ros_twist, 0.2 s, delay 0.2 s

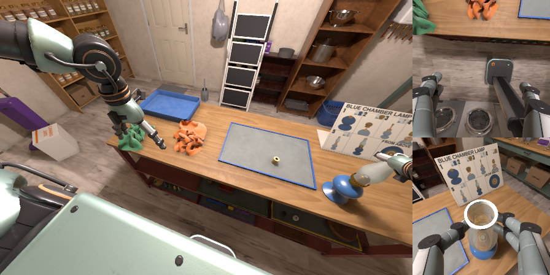R 580 -521 305, 68 -41 -62, -51 -86 1, 33, tips 0 -25 145, 12 24 146, -12 26 147. L 321 313 404, 0 0 -100, 0 -100 0, 126, tips 0 75 145, 12 -74 147, -12 -74 147. Base. Camera 124 26 738, 62 22 -76, 33 -94 0

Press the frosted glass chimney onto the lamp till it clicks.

right_twist: {linear: {x: -0.004, y: 0.001, z: 0.005}, angular: {x: 0.00, y: 0.00, z: 0.00}}
right_gripper: {position: 0.018}
right_thumb: {thumb_x: 0.000, thumb_y: 0.000, thumb_z: 0.000}
right_index: {index_x: 0.000, index_y: 0.000, index_z: 0.000}
right_middle: {middle_x: 0.000, middle_y: 0.000, middle_z: 0.000}
left_twist: {linear: {x: -0.002, y: -0.001, z: 0.001}, angular: {x: 0.00, y: 0.00, z: 0.00}}
left_gripper: {position: 0.126}
left_thumb: {thumb_x: 0.000, thumb_y: 0.000, thumb_z: 0.000}
left_index: {index_x: 0.000, index_y: 0.000, index_z: 0.000}
left_middle: {middle_x: 0.000, middle_y: 0.000, middle_z: 0.000}
cmd_vel: {linear: {x: 0.000, y: 0.000}, angular: {z: 0.00}}
